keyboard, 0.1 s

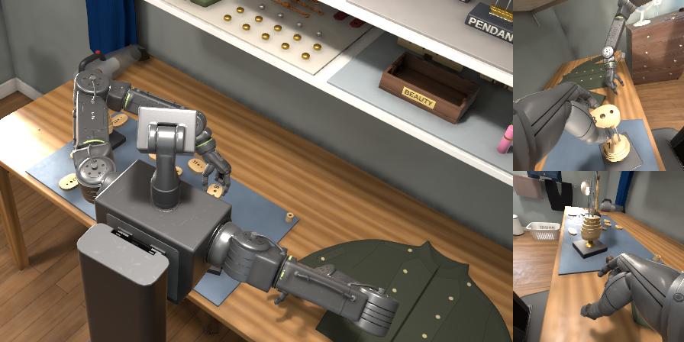R 216 1487 1033, -50 85 -19, -36 0 93, 39, tips 12 4 105, 13 75 106, 6 36 62, -8 34 55, -18 33 50. L 27 1284 1224, -9 91 -41, -98 0 22, 24, tips 14 -14 104, 13 -64 105, 5 -38 52, -9 -36 47, -18 -35 43. Base. Camera 1596, 8 70 71, 99 -11 0

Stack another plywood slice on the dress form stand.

L> f2 x15
